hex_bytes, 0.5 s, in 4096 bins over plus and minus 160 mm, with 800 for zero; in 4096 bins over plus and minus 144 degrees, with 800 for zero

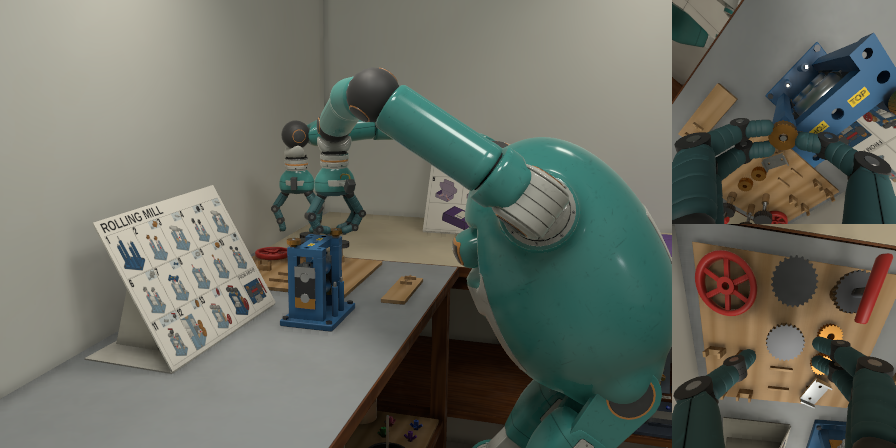R -101 452 2017, 1 100 0, 99 -1 -15, 62, tips 0 -40 145, 12 39 146, -12 39 146. L -4 397 1687, 0 100 0, -92 0 -39, 19, tips 0 19 129, 12 -18 130, -12 -16 130. Base. Camera 1369, 0 22 98, 100 1 0

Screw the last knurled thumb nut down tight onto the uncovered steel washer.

8008008008008008008198008008008008008008008008007FD8017F5800801B88F8B8008158108007F28018007F2803800800800
